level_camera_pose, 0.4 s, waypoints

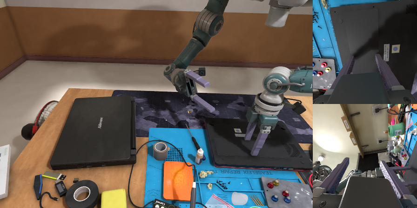R 155 327 498, 37 -15 -92, 33 94 -2, 80. L 308 475 456, -1 100 0, 4 0 100, 54. Camera 524, 1 58 81, 100 -2 0
R539582375537485408533594498080 L577619364499600500504500600054

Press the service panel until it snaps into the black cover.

R539582375537486408533594499080 L577620364
